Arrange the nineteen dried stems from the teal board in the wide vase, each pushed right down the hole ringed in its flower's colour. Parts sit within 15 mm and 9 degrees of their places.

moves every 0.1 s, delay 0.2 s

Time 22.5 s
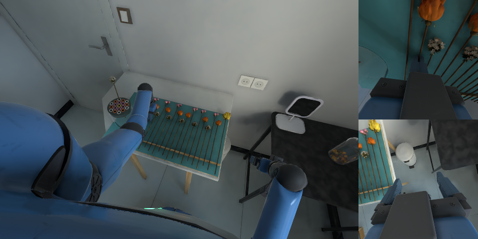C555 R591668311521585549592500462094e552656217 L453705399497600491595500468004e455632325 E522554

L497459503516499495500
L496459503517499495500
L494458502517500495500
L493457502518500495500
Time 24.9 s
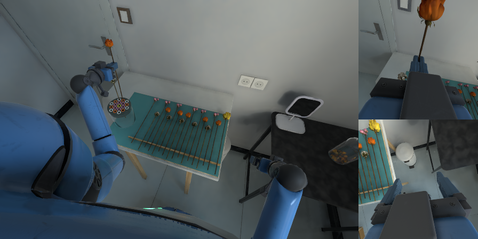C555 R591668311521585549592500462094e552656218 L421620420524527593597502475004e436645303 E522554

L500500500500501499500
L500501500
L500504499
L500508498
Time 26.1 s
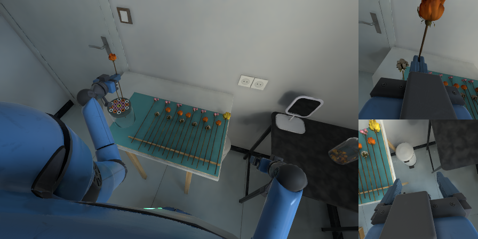C555 R591668311521585549592500462094e552656218 L421637417525527593597501474004e439648296 E522554

L498529494
L499523495
L499515497
L500509499
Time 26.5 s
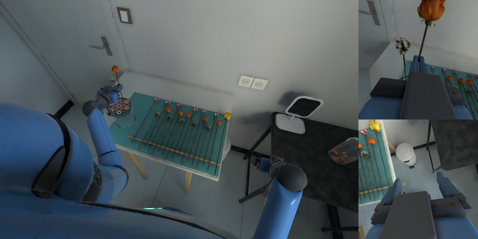C555 R591668311521585549592500462094e552656218 L420652415525528593596501474004e440651291 E522554

L500505499
hold
hold
L500499500
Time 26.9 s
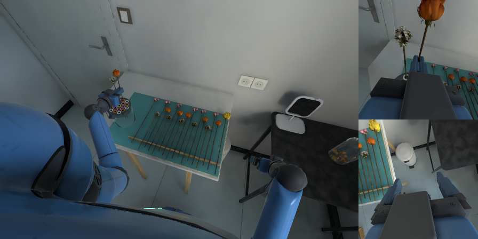C555 R591668311521585549592500462094e552656218 L419655414525528593597501474004e441651289 E522554

hold
hold
L500499500500500500510
L500500500500500500509
L500500500
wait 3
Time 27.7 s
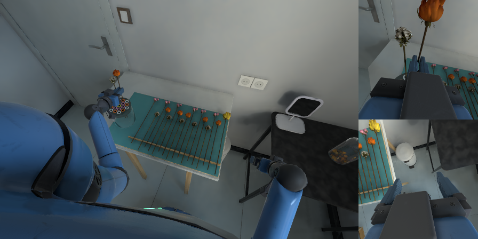C555 R591668311521585549592500462094e552656218 L419655414525528593597501474014e441651289 E522554

L499498495500500500505
L497496487
L499496481496500501500
L504498480490501503500
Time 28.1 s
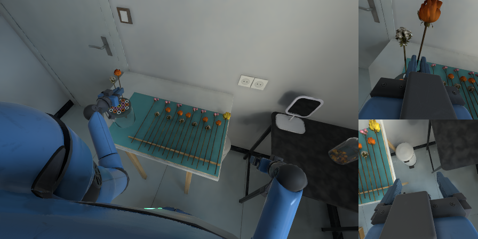C555 R591668311521585549592500462094e552656217 L419655412525528593597501474013e441651289 E522554

L510503482485501504500
L516507484483501505500
L520510486483501505500
L523512488483501505500
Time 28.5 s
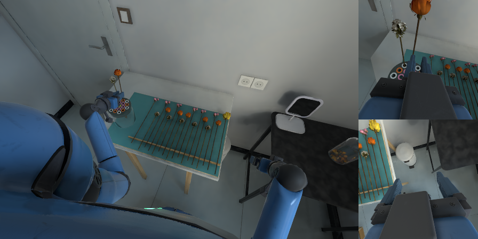C555 R591668311521585549592500462094e552656218 L422655404524544586596501473018e443652286 E522554

L525514489482501505500
L526515490482501505500
L527517491483501506500
L527519492483501505500
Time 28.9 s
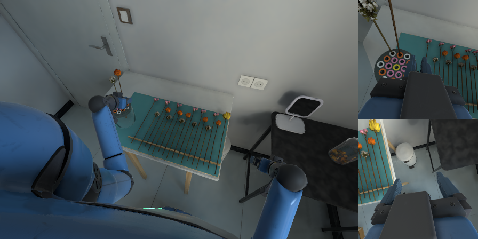C555 R591668311521585549592500462094e552656218 L432661399520568571596501472018e445652287 E522554

L526520494482500505500
L524521496482501505500
L523523497483501505500
L522523498483501505500
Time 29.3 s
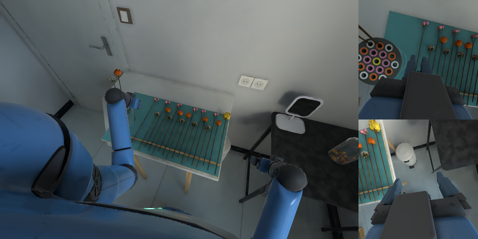C555 R591668311521585549592500462094e552656218 L444670395514585550596502471018e448651292 E522554

L520523499482501505500
L518524499482501505500
L516525500483501505500
L513526501484500505500
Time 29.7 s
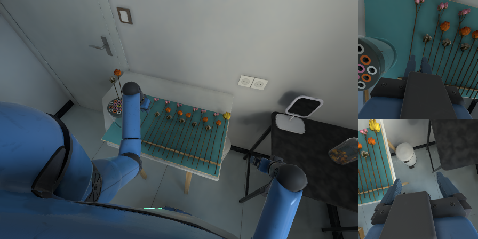C555 R591668311521585549592500462094e552656218 L453680395507597525595501469018e452647302 E522554

L510526500485500504500
L506524499487501503500
L503520499492501502500
L501516499497500501500
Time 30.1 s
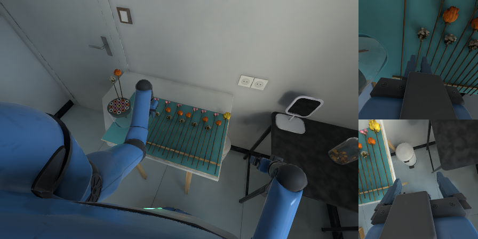C555 R591668311521585549592500462094e552656217 L459692395500600500595500468018e456641313 E522554

L500510499
L500504499
hold
hold
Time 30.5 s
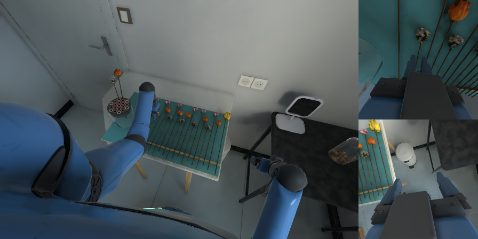C555 R591668311521585549592500462094e552656218 L459699394499600495595500468018e457638317 E522554

hold
L499508500
L499517499
L500518498500500501500
L500515499
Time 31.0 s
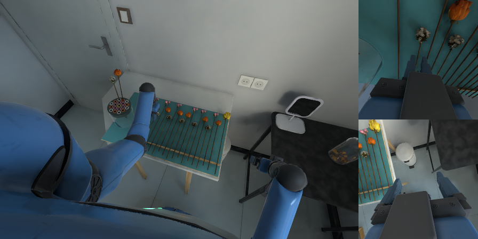C555 R591668311521585549592500462094e552656218 L459700394499600495595500468018e456638317 E522554

L500509500
hold
hold
L500499499500500500482
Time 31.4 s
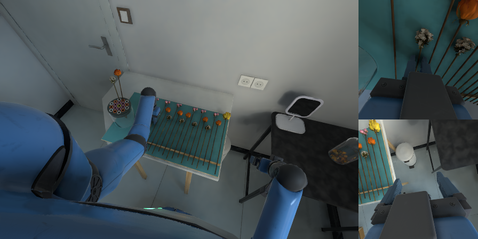C555 R591668311521585549592500462094e552656218 L459707394498600495595501468018e457638317 E522554

hold
hold
L500500500
hold
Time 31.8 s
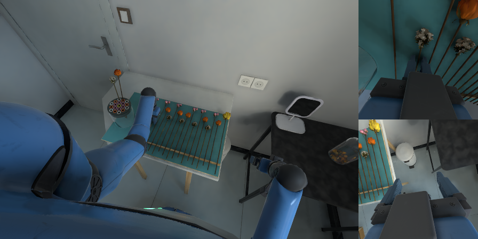C555 R591668311521585549592500462094e552656218 L459707394498600495595501468010e457638317 E522554

hold
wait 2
L500490500
L500478501503500499500
L499466503508500498500
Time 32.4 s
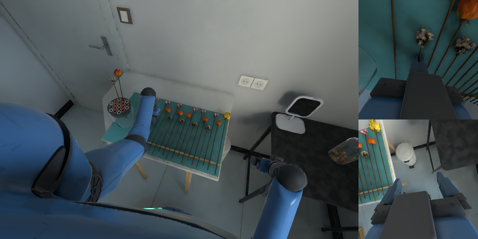C555 R591668311521585549592500462094e552656218 L459707394498600495595501468004e457638317 E522554

L497458504513501497500
L495455504516501496500
L494454505517500496500
L493453507517500496500
